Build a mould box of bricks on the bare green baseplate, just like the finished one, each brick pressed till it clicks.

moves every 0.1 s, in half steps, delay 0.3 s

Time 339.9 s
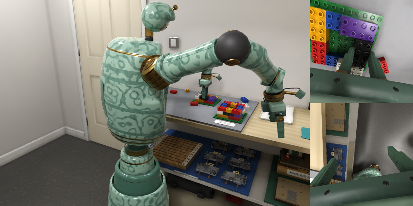C520 R618610461526597505481510402110e552526418 L583635629499600500448499414030e515598645

L500522500e499520485
L501530502
hold
hold
hold
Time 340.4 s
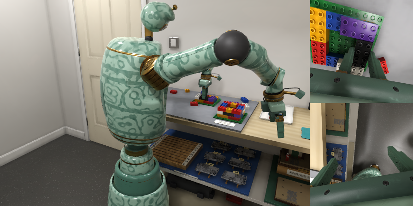C520 R618609460526597505481510402110e552526418 L582635629499600500448500414030e515599644

hold
L500512500
L499502498500500500500
L499500498
L499500498500500500515
hold
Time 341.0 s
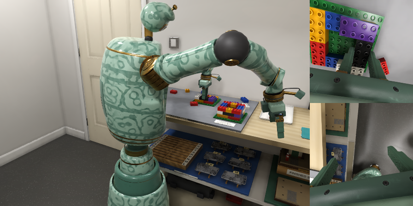C520 R618610460526597505481510402110e552526418 L582636629499600500448500414030e515600644

L498498501
hold
L498494501
L500468500501500497500
L502436506502500493500
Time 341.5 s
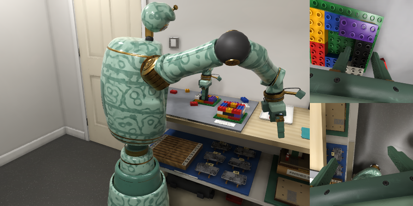C520 R618610461526597505481510402110e552526418 L583636628499600500448500414045e515600644

L510402520502500478500e494462530
L515388535505500466500e485468529
L518404542507500467500e482480522
L515436539505500474500e487492511
L509468524503500486500
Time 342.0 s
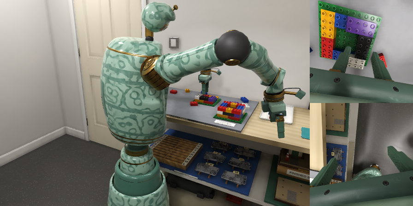C520 R618610461526597505481510402110e552526418 L584624630507600501448505414045e514594649

hold
hold
hold
hold
hold
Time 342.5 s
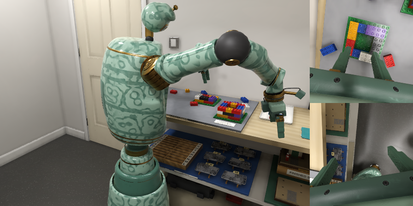C520 R618610461526597505481510402110e552526418 L587609638525597505450517415045e512591652

B500500503
B500499508
B500498516
B500498523
B500498529
B500497535
B501496541
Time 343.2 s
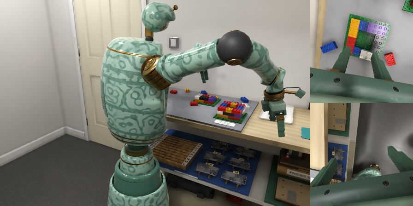C520 R620610464526597505483510402110e555526419 L584609640525597506452517414045e509591652

B501496547
B500496553
B500495558
B500494563
B501494568
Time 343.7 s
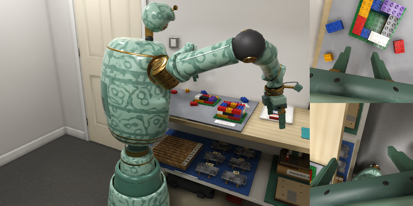C520 R627610482525597509497510401110e569526430 L568609652524597509464517408045e492591654

B501494572
B501494576
B500493579
B500493582
B501493584
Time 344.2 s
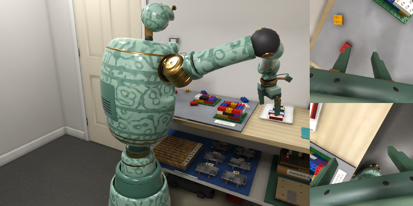C520 R634610516522597514520510402110e590526452 L537609668521597514487517402045e463591652

B501492586
B501492587
B501492588
B501493588
B500493588
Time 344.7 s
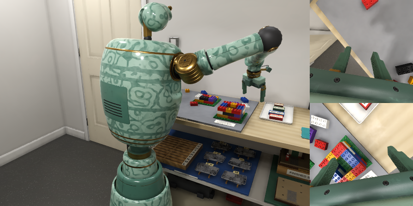C520 R631610561517597520548510413110e608526486 L494609677516597520516517403045e427591640

B500493587
B501492586
B501492585
B501493583
B501494579
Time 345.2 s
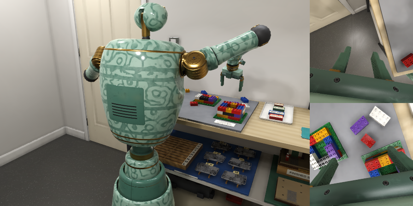C520 R613610605510597524573510432110e615526527 L446609672509597524546517413045e395591615

B501494576
B500493573
B500494569
B500494564
B500495559
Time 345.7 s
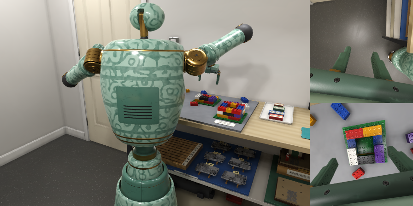C520 R585610640502597526590509457110e610526565 L406609654502597526570517431045e374591585

B500495554
B501496548
B501496542
B500497536
B500498531
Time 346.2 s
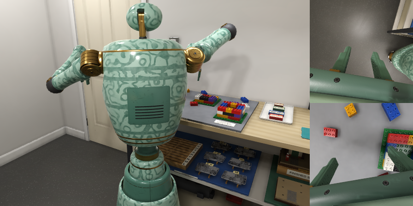C520 R558610659496597526597510478110e599526592 L380609632496597525584517448045e364591557

B500498524
B500498517
B500499510
hold
hold
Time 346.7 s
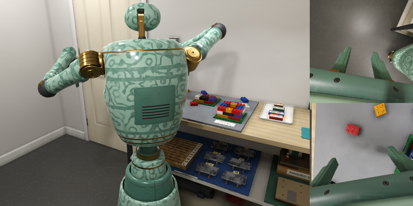C520 R540610667493597525599510491110e590526606 L367609618493597525590517459045e361591542

hold
R505500496500500500460
R530502482500500500460
R560504467497500499460
R592506449496500500474
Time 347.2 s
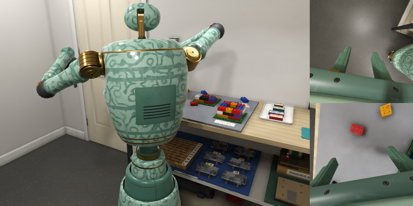C520 R538610668492597525599510493110e588526608 L366609616492597524590517461045e361591540

R609510438495500498500
R594512444495500498500e583576420
R569510457495500498500
R558508466495500498500
R553506465495498498500e535652444
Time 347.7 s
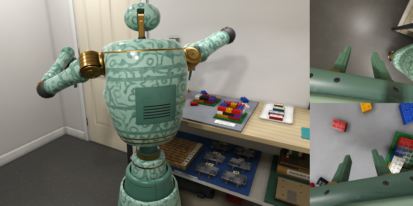C520 R555611659493597523599509493045e604533595 L366609616492597524590517461045e361591540

R562510460495498498500e514696441
R586514449495498498500e497672429
R607518439492500496500e493616419
R620516432492500495500e495574417
R623518430492500495500e493554419
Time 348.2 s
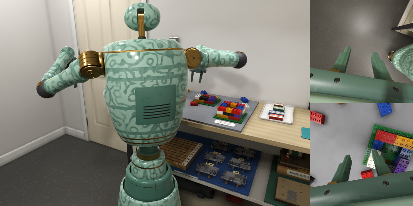C520 R571613649493598520599508494045e615568578 L366609616492597524590517461045e361591540

R625520430492500495500e490542427
R625524430492500495500
R625526428492500495500
R625528428490500495500e494510451
R623530429490500495500e498502460
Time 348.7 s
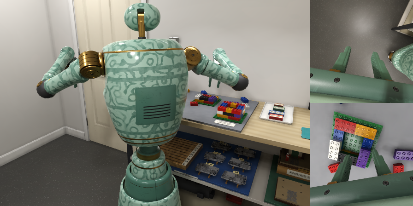C520 R601618632495599514600506494045e613590558 L366609616492597524590517461045e361591540

R618532433490498495500e501496470
R604536440489498493500
R582536452489500493500
R554536467492500495500
R532528482494500496500
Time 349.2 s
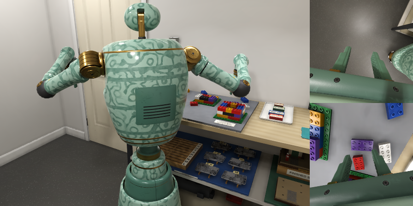C520 R632626614497600506600504495045e611594546 L366609616492597524590517461045e361591540

R514514493
hold
hold
hold
hold
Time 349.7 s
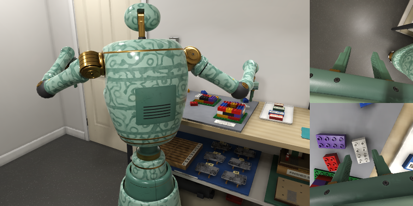C520 R645634606500600500600500495045e609596546 L366609616492597524590517461045e361591540

R499524496
R498546494
R498544494
R499528498500502500500e485522506
R499514498
hold
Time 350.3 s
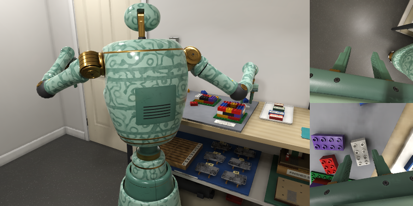C520 R645638606500600500600500495045e607599546 L366609616492597524590517461045e361591540

hold
hold
hold
R500498500500500500460
R500498500500500500460
R500500500500500500469
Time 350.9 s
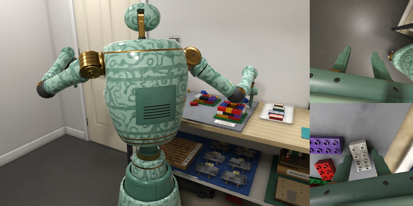C520 R644642605500600500600500494045e605602547 L366609616492597524590517461045e361591540

hold
R500496500
R500474500
R496452501500502500500
R475440518500512500500
R450440538501524502500
R427450557501528502500
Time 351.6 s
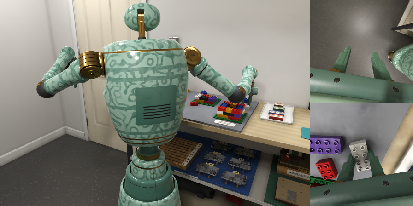C520 R645640605500600500600500494030e606601546 L366609616492597524590517461045e361591540

R414464568501526502500e525454531
R406476574500524500500e519460546
R404482574501524502500e517460556
R410490572501524502500
R416496568501524502500
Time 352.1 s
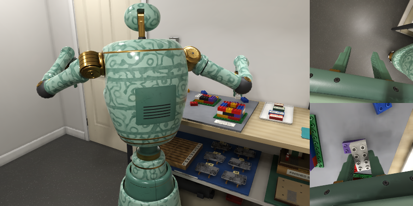C520 R631627616501600500597499476030e613589549 L366609616492597524590517461045e361591540

R429504556503522501500
R442508545503520501500
R462514531503516501500
R477518519503512501500
R490514508
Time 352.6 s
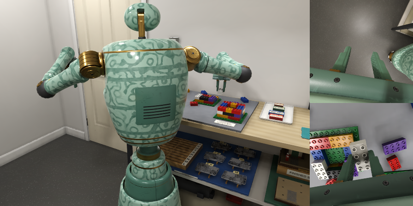C520 R609625634501600499590499456030e617578563 L366609616492597524590517461045e361591540

R497504503500502500500
hold
hold
R504506500500502500500
R506514500
